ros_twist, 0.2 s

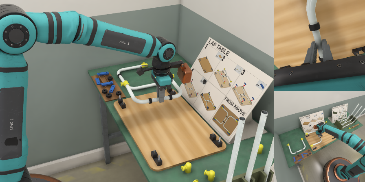R 702 47 807, 0 0 -100, 17 99 0, 15. Camera 138 -903 1546, 36 76 -54, 90 -44 -1

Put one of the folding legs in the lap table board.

twist: {linear: {x: -0.003, y: -0.047, z: -0.002}, angular: {x: 0.01, y: 0.02, z: 0.17}}
gripper: {position: 0.000}
